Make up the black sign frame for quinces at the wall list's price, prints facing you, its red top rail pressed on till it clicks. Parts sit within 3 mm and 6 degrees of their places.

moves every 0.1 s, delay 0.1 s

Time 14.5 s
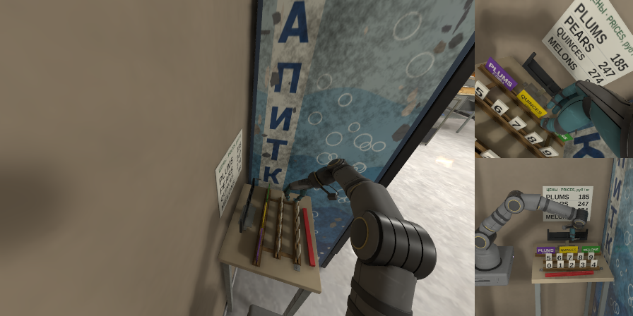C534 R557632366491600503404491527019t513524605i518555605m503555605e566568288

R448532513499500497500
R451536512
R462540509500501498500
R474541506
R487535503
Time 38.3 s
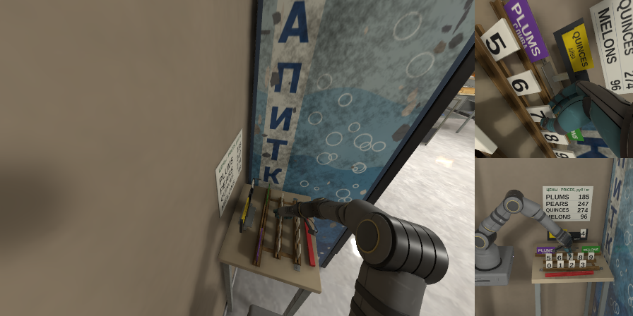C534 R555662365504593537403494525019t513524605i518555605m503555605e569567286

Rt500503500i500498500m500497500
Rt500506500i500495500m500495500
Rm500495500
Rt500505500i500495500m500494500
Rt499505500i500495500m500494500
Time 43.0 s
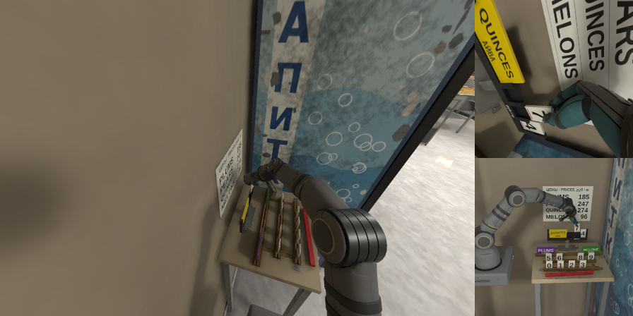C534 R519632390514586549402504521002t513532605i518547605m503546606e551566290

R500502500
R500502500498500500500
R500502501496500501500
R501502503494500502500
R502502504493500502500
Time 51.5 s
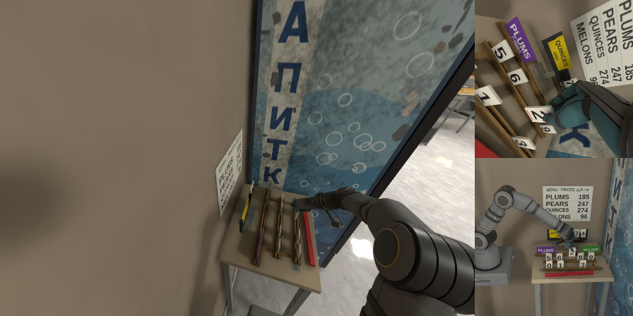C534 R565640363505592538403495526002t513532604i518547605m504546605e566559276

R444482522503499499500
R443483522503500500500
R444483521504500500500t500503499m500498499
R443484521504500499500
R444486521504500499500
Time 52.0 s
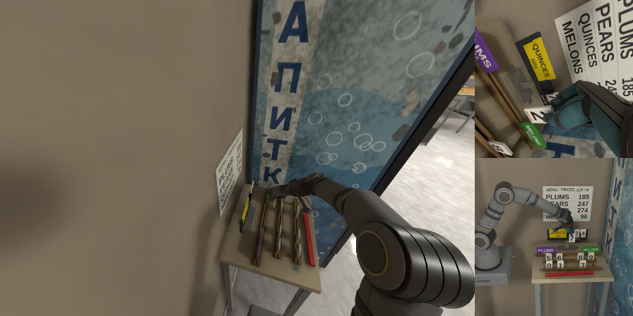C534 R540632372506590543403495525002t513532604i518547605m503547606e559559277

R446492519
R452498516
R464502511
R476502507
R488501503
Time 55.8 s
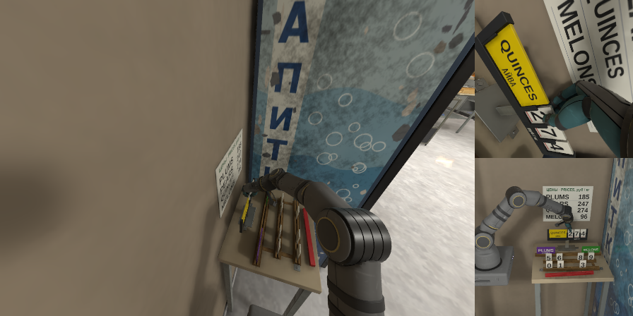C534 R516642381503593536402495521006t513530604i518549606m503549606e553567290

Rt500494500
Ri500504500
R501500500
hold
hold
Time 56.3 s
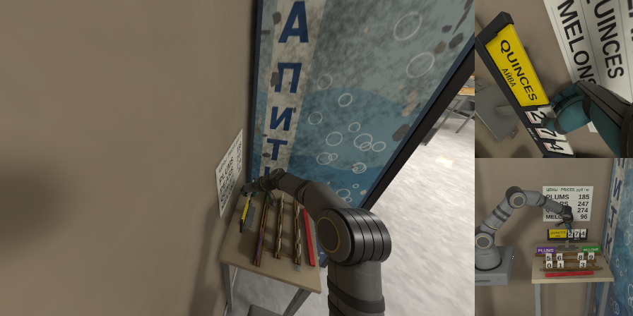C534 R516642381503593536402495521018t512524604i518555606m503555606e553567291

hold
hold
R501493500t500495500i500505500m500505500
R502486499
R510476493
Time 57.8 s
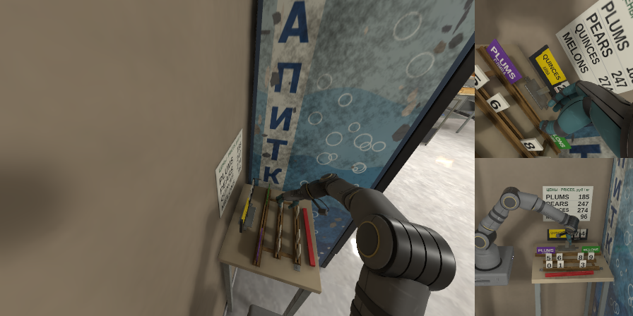C534 R560641362491598517403488520028t512519604i518560606m503560606e569565284

R563517478490499505500
R557524480490499505500e526525514
R550535483492499504500e525530516
R533545488494500503500
R518549493
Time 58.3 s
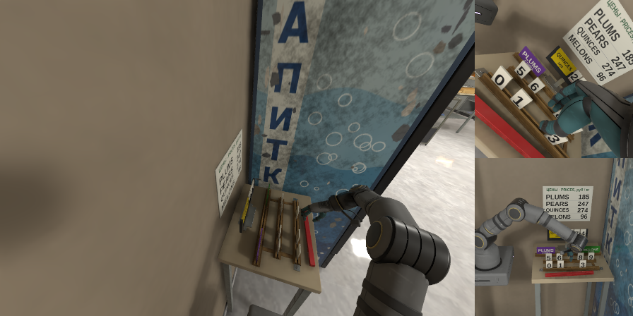C534 R583653353484599504404483521028t512519604i518560606m503560606e580576289

R506542497499500500500
R501530499
R500515500
hold
R500501500
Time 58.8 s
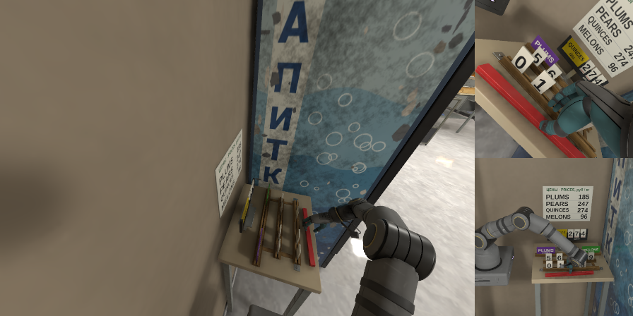C534 R585665352484599503404484521028t512519604i518560606m503560606e583582292

hold
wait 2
R500502500
R500506500
R500513500
R500517501501500501500
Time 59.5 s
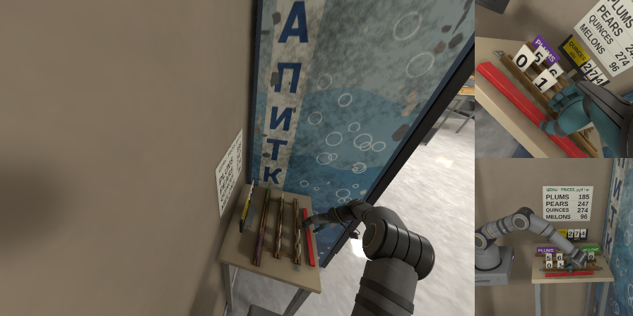C534 R585668353484599503404484521028t512519604i518560606m503560606e583583293

R500516501
R500513500
hold
hold
hold
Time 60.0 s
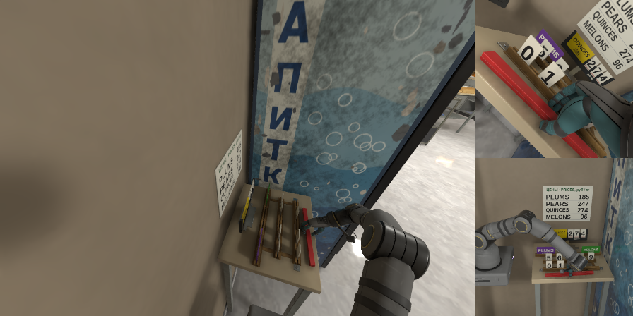C534 R584672353483598504404483521027t512520604i518560606m503560606e585586294

Rt501505500i500494500m500494500
hold
Ri500494500m500494500
R500501500t500504500i500494500m500494500
Rt500504500i500494500m500494500
Rt500500499i500498499m500499499
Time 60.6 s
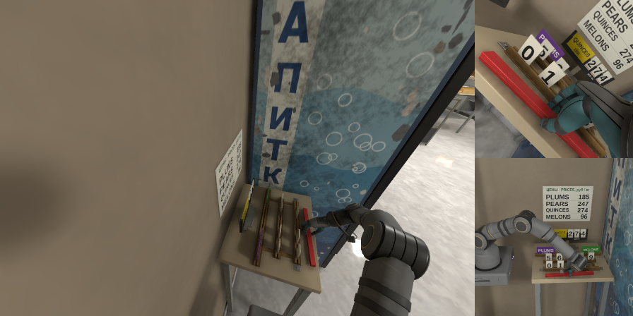C534 R585672353483599504404483521017t513524605i518553606m503553606e585586294

Rt500503499i500497499m500499499
hold
Rt500505499m500498499
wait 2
R500494500
R500485500
R501469500
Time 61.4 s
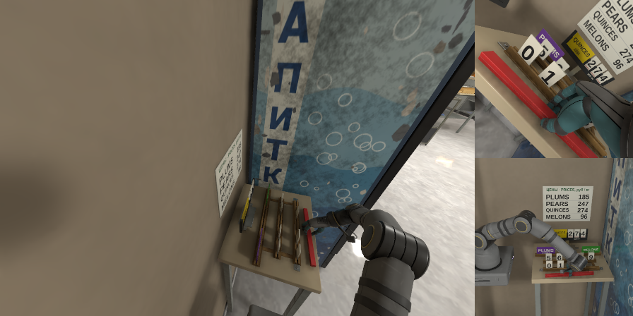C534 R584672353483598504404483521016t513523604i518552606m503552605e584585293

R501455500
R498443501
R490439503
R474446509500501502500
R458458515501501503500
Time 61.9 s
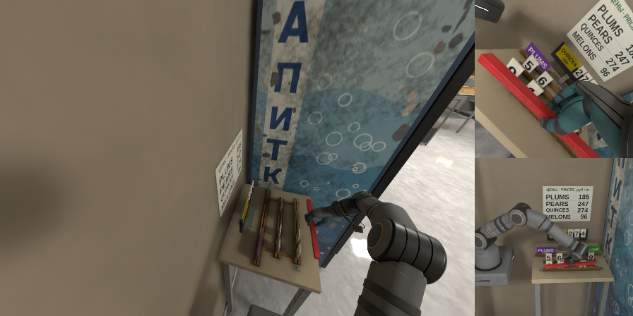C534 R583651353483599504404483521016t513523604i518552606m503552605e579574288

R446470520501501505500
R441477522502501505500e477488501
R440480522502502505500
R440480522502502504500
R440480521502502504500
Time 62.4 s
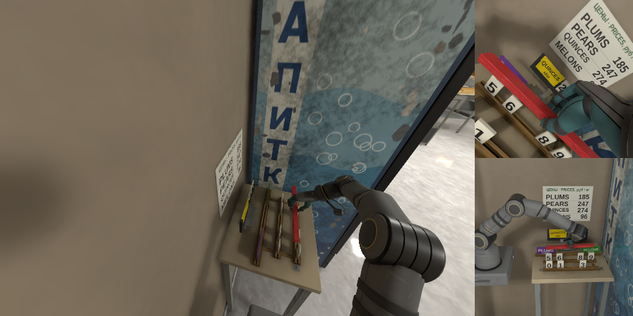C534 R559638362477597506406476523016t513523604i518552606m503552605e570569288

R439480522502501504500
R439482522502501505500
R439485522502501505500
R442495519
R447504517
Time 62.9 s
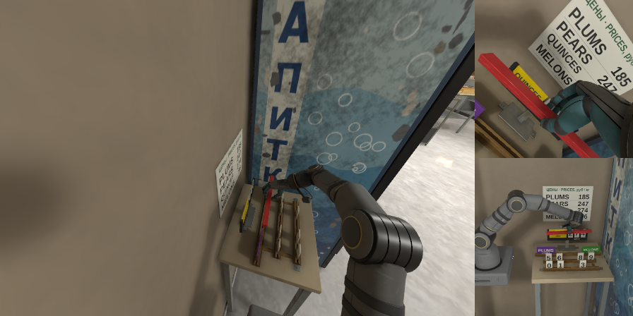C534 R532631372471595509408470524016t513523604i518552606m503552605e563569291

R460510512
R474510508
R488506503
hold
hold
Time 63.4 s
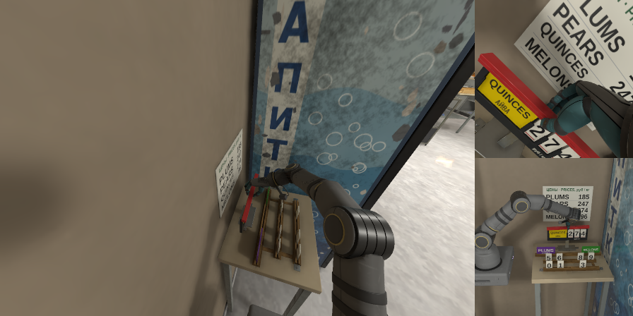C534 R517634376471595510408469524016t513523604i518552606m503552605e559571294

hold
R500500500
R500500500499500501500
R499500500498500501500
R499500500498499501500
R499502500
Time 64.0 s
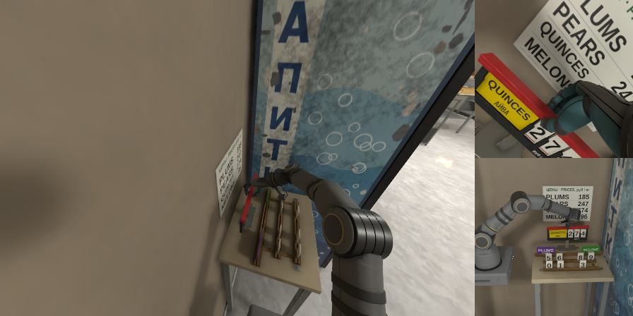C534 R517634376470595508408469525016t513523604i518552606m503552605e559572295

R500504500
hold
R501502499500501500500
R500501499501502500500
R499501500501503500500
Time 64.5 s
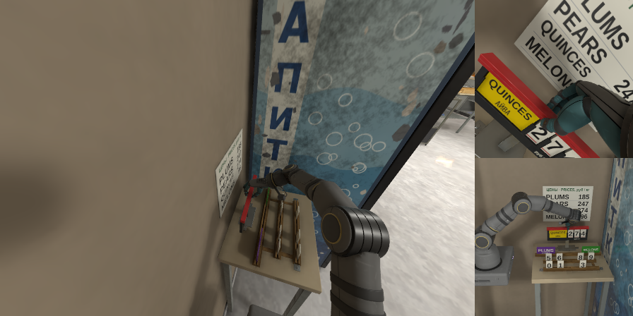C534 R516636376470595508408469524016t513523604i518552606m503552605e559572295

R498500501500504500500
R499501501
R500501501
R501502502
R501501502499499501500
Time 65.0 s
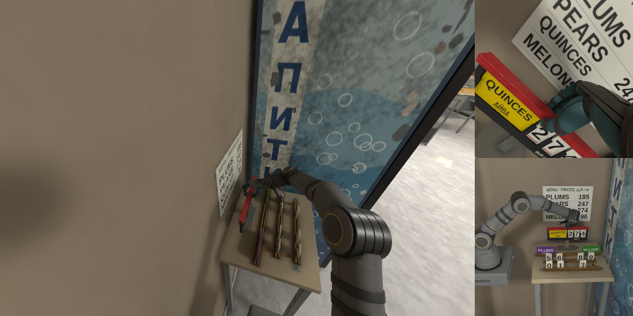C534 R516636376470595509409469528016t512523604i518552606m503553605e559572295

R500501502499497501500
R499501501498497499500
R498500501498497497500t501504500i499496499
R498500501498498495500
R498500501498499495500
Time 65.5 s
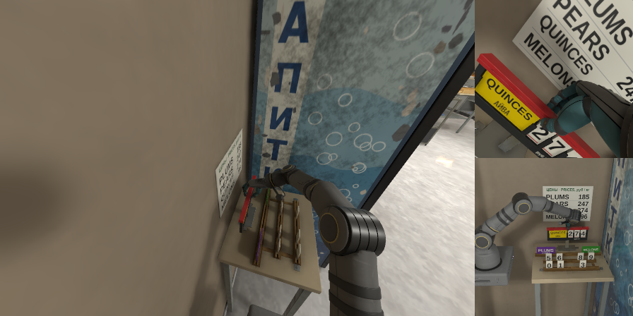C534 R515637377472596506408471525017t513523604i518552606m503553605e558574297

R500500500498501494500
R501500499498501494500
R501500499499501494500
R500500500499500495500
hold
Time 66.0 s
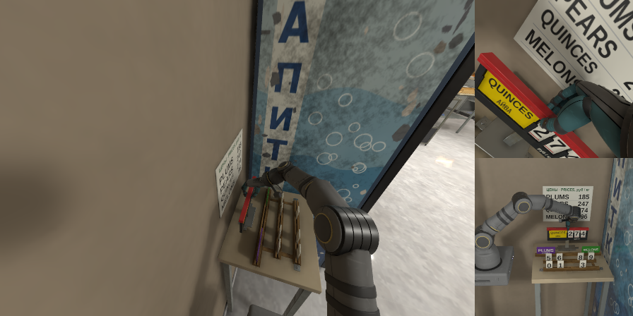C534 R515637377481598503406480527016t513523605i517552606m503553605e555573296

R500500500
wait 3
Rt500509498i500494498
Rt502523492i500486494m501494498
R501500500t504536481i499477488m501488495
R501501500t506542474i499472484m501485493
R501503500t506541475i498472484
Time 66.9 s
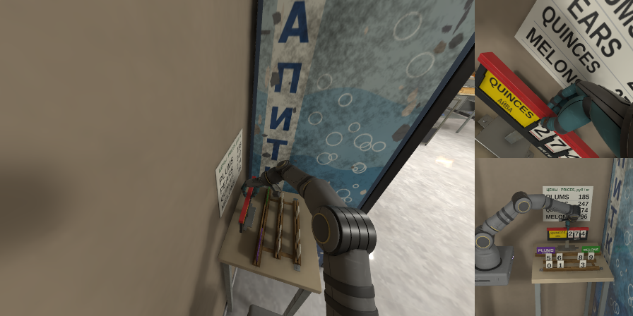C534 R515637377482598503405482526013t513526604i518551605m504552605e555573297

R500505500i498471484m500484493
R500508500
R500511500
R500513500499500500500
R500514500
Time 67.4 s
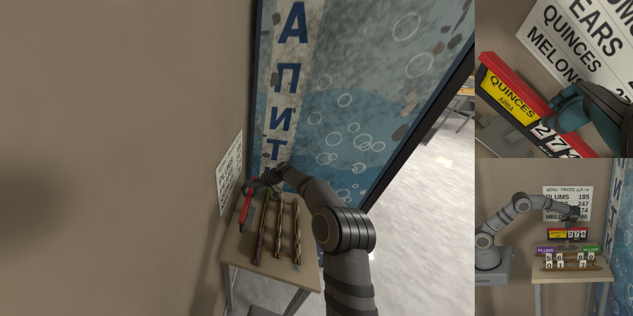C534 R515638377482598503405482526013t513527604i518551605m505552605e555574298

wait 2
R499510500
R499507500
R499504500
R499502500
R499502500
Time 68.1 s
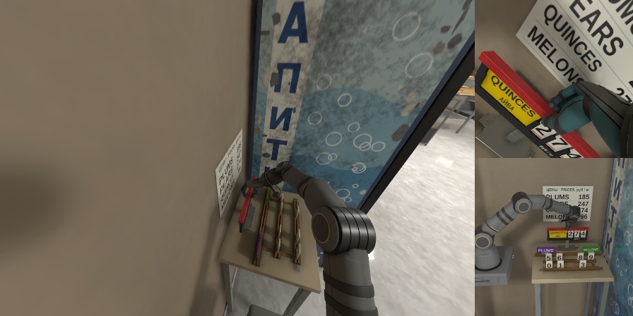C534 R515638377482598503405482527012t513527604i518552605m505552606e555574297

R499502500
hold
hold
R499500500
R499499500
R499498500
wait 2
Rt502523491i499484494m499491496
Rt500501500i500499500m500499500
Rt500499500i500501500m500501500
Rt500499500i500502500m501502500
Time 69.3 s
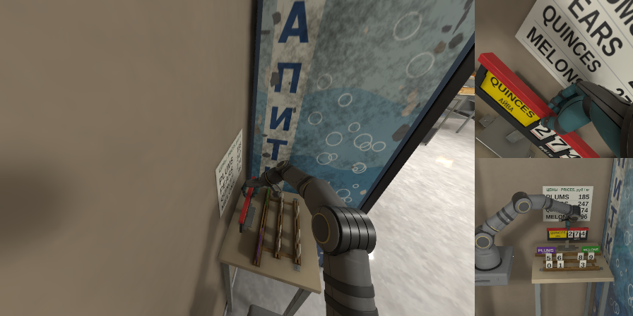C534 R515638377483598502405483527016t513524604i518552606m504553606e555574297

Rt500500499i500502499m501503499
Rt500499499i500503500m500503500
Rt500494500i500508500m500508500
R501500500t500494500i500507500m499506500
hold
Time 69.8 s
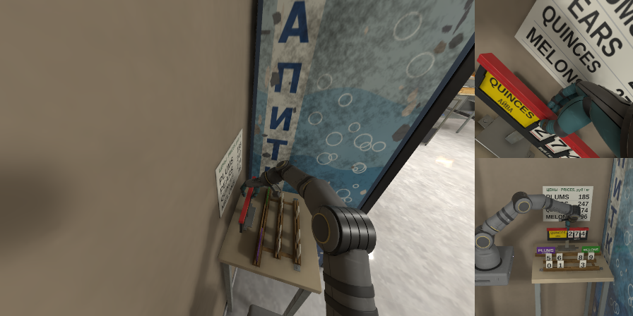C534 R515638377482598502405482527028t513519604i518559605m505560606e555574297

Rt500499500i500501500
R501497500
R501493500
R502484499
R503474499
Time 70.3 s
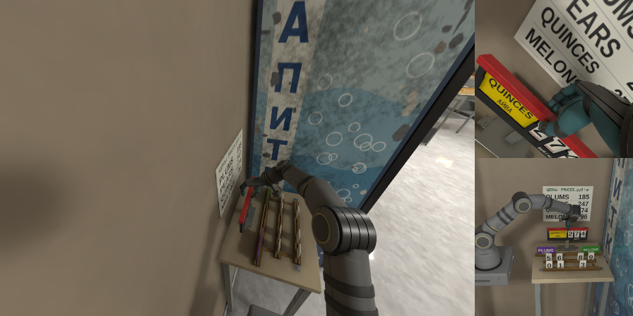C534 R515636377482598502405482526030t513518604i518560605m504561606e555573296

R508464498
R516457495m499500500
R523456493
R526460492
R522469494
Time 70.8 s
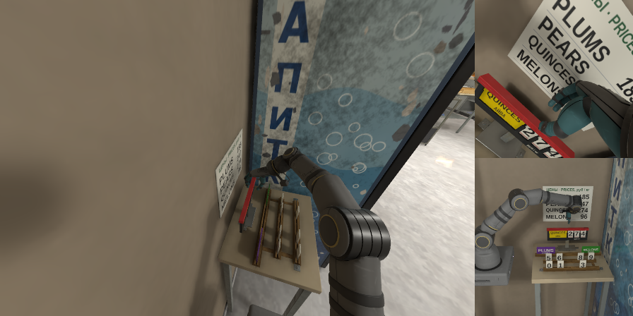C534 R522618375482598503405482527030t513518604i518560605m503561606e556568292

R516479496
R510487497
hold
hold
hold
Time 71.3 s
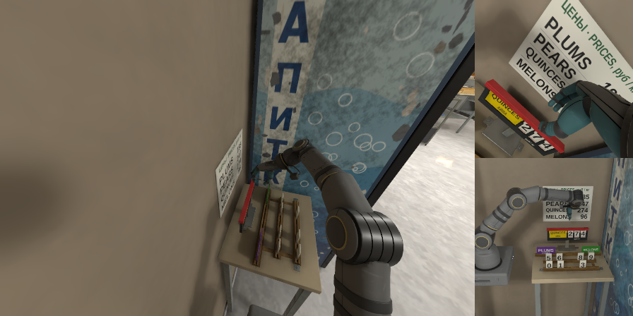C534 R526613373482598502405482527030t513518604i518560605m503561606e558567290

hold
hold
hold
hold
hold
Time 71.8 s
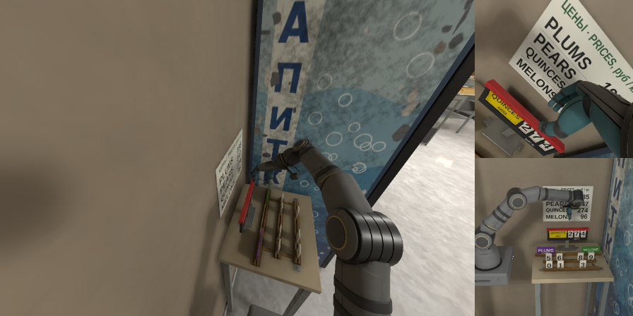C534 R526613373482598502405482527030t513518604i518560605m503561606e558567290

hold
hold
hold
hold
hold
